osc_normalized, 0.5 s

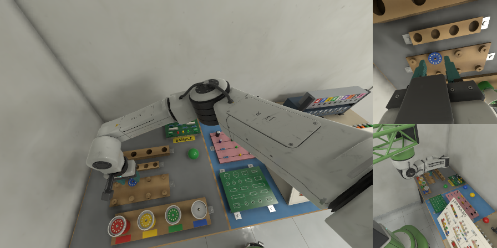R 781 247 47, 0 0 -100, -41 -91 0, 47. Base. Camera 506 153 616, 53 -35 -77, -55 -83 0

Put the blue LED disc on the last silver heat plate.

[0.000, 0.005, -0.130, 0.000, 0.000, 0.000, -0.01, 0.000, 0.000, 0.000]
